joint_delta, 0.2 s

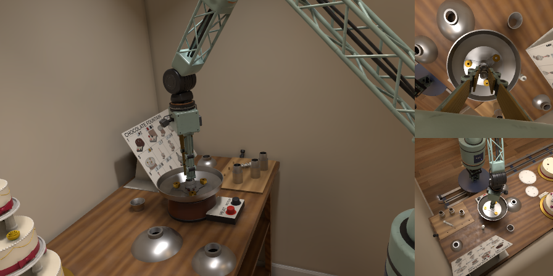R joints 18 40 102 0 39 122, 770 -244 167, 0 0 -100, 65 -76 0, 28. Torso joints 103. Camera 286 708 665, 37 -87 -33, -93 -36 -7

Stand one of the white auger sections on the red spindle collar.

R500500500500500500505
